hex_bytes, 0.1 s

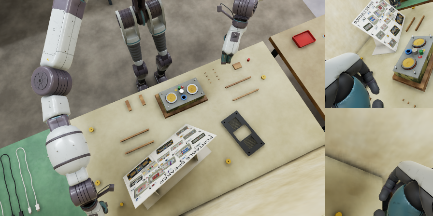R -265 1129 -143, 0 100 0, 15 0 -99, 10, tips 24 37 133, 26 80 136, 9 54 92. L 288 993 586, 0 100 0, 19 0 98, 4, tips 24 -41 133, 26 -76 136, 9 -54 93. Base. Camera 1185, -1 95 31, 100 1 0

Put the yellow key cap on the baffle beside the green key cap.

8B978C80F800800800E9F800800800800800800800800800800800800800800800F6F800800800800800800800800800800800800
